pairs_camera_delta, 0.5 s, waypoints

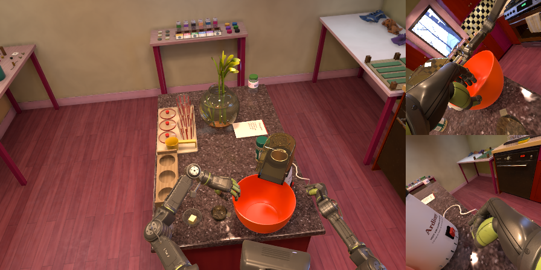R 517 261 1580, -50 0 86, 77 -46 45, 0, tips 21 44 80, 17 48 125, 6 44 75, -10 40 66, -23 39 60. L 128 287 1439, 45 67 59, -86 15 49, 34, tips 15 -22 124, 21 -71 126, 4 -71 125, -13 -72 122, -27 -74 109. Base. Camera 2267, -7 -74 -66

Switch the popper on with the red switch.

R: position x=+0 y=+0 z=+0 thumb thumb_x=+0 thumb_y=+0 thumb_z=+0 index index_x=+0 index_y=+0 index_z=+0 middle middle_x=+0 middle_y=+0 middle_z=+0 ring ring_x=+0 ring_y=+0 ring_z=+0 little little_x=+0 little_y=+0 little_z=+1 | L: position x=-4 y=-15 z=-12 rotation rx=+0.1 ry=+0.3 rz=-0.4 grip=-1 thumb thumb_x=+2 thumb_y=-1 thumb_z=+0 index index_x=+1 index_y=-2 index_z=+0 middle middle_x=+0 middle_y=+0 middle_z=+0 ring ring_x=+0 ring_y=+0 ring_z=+0 little little_x=+0 little_y=+0 little_z=+0 | base forward=+0 left=+0 turn_left=+0.0
